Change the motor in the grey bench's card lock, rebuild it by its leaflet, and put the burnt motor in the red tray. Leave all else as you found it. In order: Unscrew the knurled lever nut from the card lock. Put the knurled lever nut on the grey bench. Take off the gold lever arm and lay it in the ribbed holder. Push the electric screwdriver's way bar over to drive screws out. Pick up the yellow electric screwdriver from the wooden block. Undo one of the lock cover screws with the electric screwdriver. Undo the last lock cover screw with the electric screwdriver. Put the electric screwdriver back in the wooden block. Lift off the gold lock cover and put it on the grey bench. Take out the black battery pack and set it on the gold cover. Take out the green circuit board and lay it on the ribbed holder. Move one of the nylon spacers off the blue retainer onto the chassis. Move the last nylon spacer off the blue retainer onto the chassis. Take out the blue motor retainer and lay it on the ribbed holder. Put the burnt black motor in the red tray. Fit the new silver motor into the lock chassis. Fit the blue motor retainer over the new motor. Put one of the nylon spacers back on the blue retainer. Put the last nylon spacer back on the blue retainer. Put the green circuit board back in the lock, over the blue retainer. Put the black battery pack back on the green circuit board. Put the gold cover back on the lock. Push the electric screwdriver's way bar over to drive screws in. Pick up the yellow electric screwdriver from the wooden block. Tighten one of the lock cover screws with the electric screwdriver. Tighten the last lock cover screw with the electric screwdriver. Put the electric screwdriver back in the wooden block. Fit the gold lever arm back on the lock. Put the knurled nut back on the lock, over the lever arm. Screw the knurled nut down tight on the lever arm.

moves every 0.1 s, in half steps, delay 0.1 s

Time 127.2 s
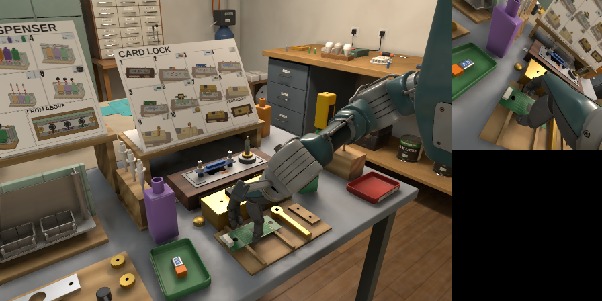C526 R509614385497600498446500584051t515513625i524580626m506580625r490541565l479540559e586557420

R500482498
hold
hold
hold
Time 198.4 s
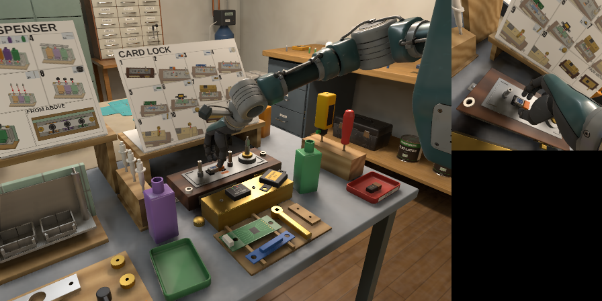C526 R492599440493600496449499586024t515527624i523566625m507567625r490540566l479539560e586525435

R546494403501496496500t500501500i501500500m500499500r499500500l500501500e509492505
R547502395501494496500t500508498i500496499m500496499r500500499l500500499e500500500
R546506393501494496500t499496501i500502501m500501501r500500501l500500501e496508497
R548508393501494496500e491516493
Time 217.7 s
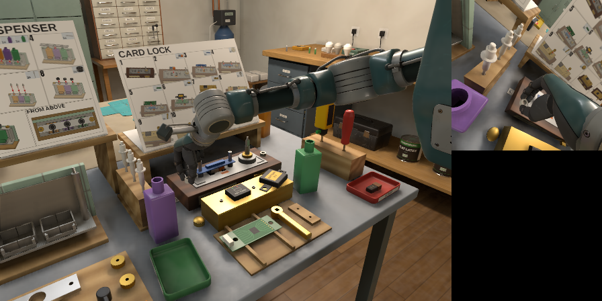C526 R475599418500600500445500583010t515534624i524559625m506560625r491540558l478541552e570542419

R521450566r499501499
R524464578e531472534
R522484572
R514508545r500502499
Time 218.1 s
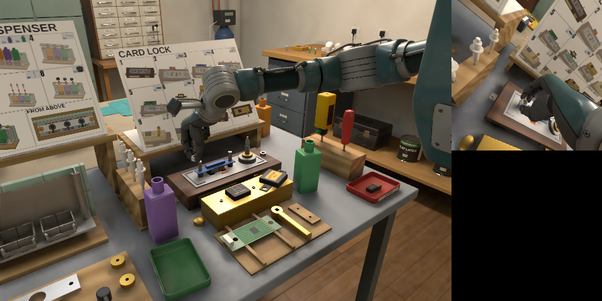C526 R479591432500600500445500583010t515534624i524559625m506560625r490541557l478542551e575537425

R506522517
R500518500
hold
R499500496
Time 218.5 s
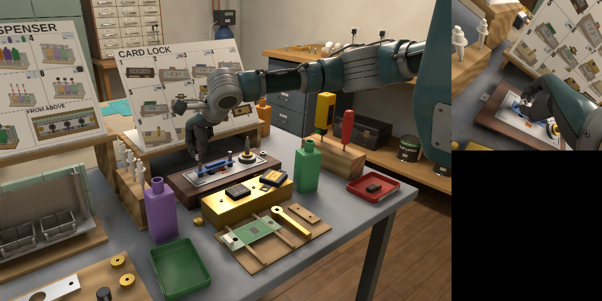C526 R480594436500600500444500583010t515534624i524559625m506560625r490543556l478542551e578537427

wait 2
R504502497
R505506495
R505506495
R503504496
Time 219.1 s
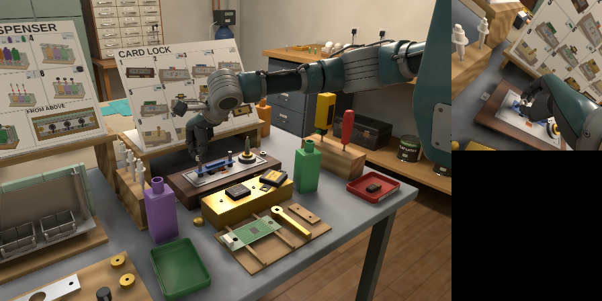C526 R481594436500600500445500583010t515534624i524559625m506560625r490543556l478542551e578538427

hold
R500502498
hold
R500502498
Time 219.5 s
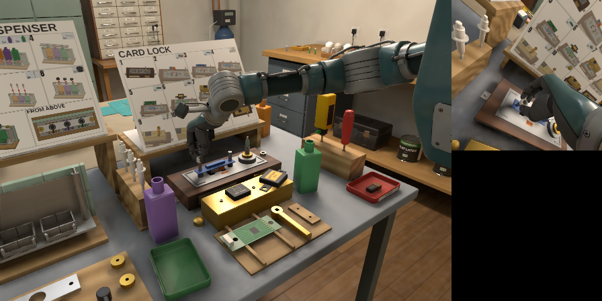C526 R481595436500600500445500583010t515534624i524559625m506560625r490543556l478542551e579538427

hold
R500504498
R500504498
R500504498
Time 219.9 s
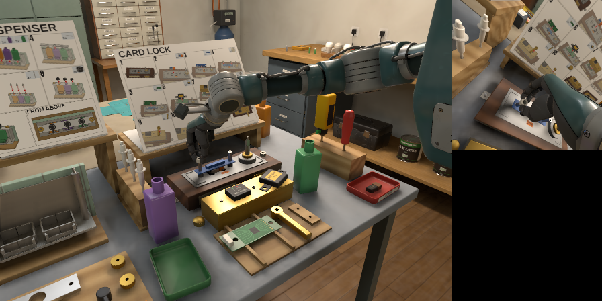C526 R481596436500600500445500583010t515534624i524559625m506560625r490543556l478542551e578538427

R500504498
hold
R502502498
Rt500509497
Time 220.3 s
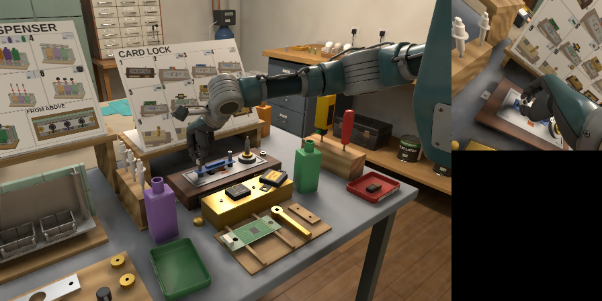C526 R481597436500600500445500583010t515534624i524559625m506560625r490543556l478542551e578539426

hold
Rt500508498i499496499
R500500498
R500510498
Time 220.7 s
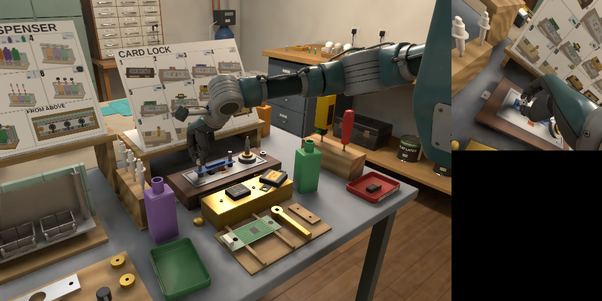C526 R481597436500600500445500583010t515534624i524559625m506560625r490543556l478542551e578539426

R500520498
R502524498
R502522498
R500516498
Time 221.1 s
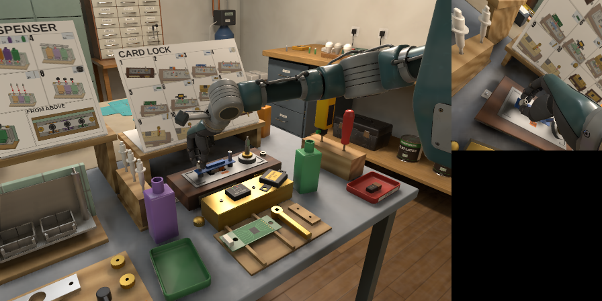C526 R481600436500600500445500583011t515534624i524559625m506560625r490543556l478542551e578541425

R500510498
Rt501509497
Ri499495498
Rt501510497
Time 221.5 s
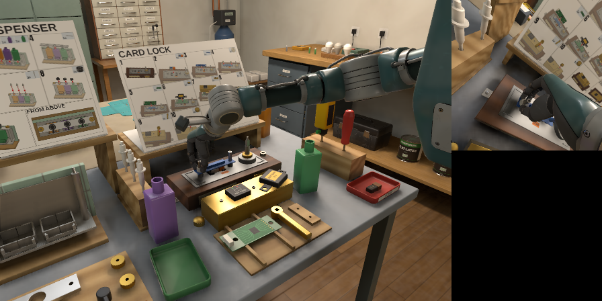C526 R481602436500600500445500583010t515534624i524559625m506560625r490543556l478542551e578542425

hold
Rt501508498i500497499m500496499
Rt500503500i500499500m500499500
Rt500499500i500501500m500501500
Rt500499500m500502500
Rt500498500i500502500m500502500
Rt500498500i500503500m500503500
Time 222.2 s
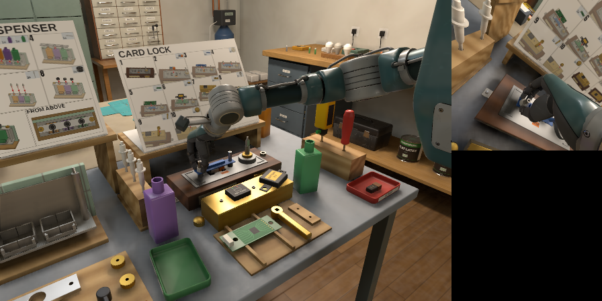C526 R481603436500600500445500583013t514532624i524560625m506561625r490543556l478542551e578542425

Rt500494500i500507500m500507500r500499501l500499501
Rt500494500i500508500m500508500r500500503l500500503
Ri500505500m500508500r500499504l501498505
Rm500502500r500498507l500499503
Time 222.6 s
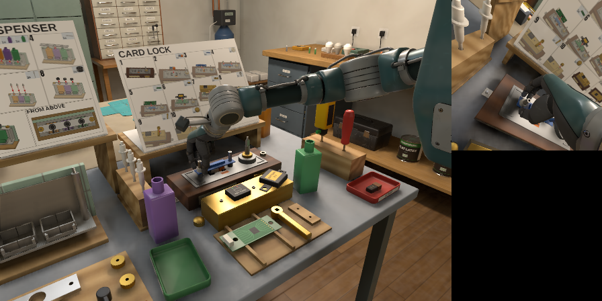C526 R481603436500600500445500583026t514526625i524567625m506568625r490542558l478541553e578542425

Rt501499500r500499504l501497504
Rm500498500r500501503
R500496498r500500502l501499503
R500484498r500499503
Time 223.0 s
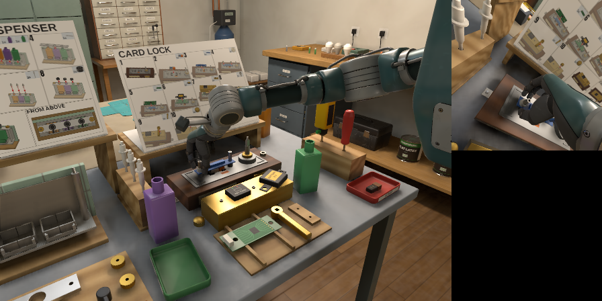C526 R481603436500600500445500583028t515525625i524568625m506569625r490542563l479538558e578542425

R502472498
R502478498l500501501e499484508
R500490498
hold
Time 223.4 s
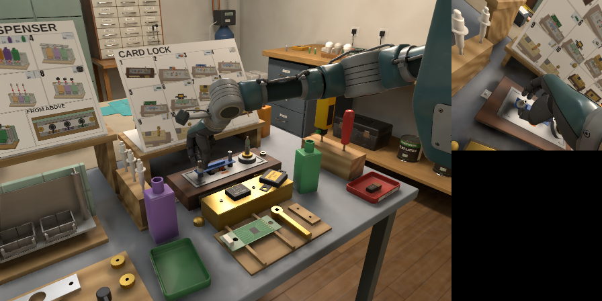C526 R481599436500600500445500583028t515525625i524568625m506568625r490540566l479539559e578540426

R499498496
R502496498
R511484505
R524468515
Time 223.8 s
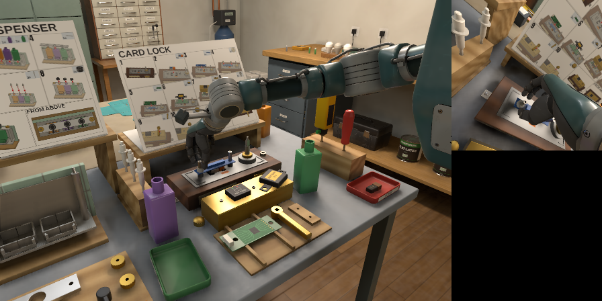C526 R481598436500600500445500583028t515525625i524568625m506568625r490540566l479539559e578539426

R544460530
R564462542
R575468553
R580472554e581482536
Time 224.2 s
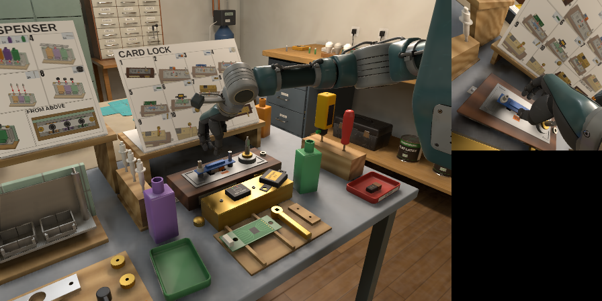C526 R491591443500600500445500583028t515525625i524568625m506568625r490540566l479539559e587537432

R580476556e583480532
R580480556e584478527
R582488556
R582496556
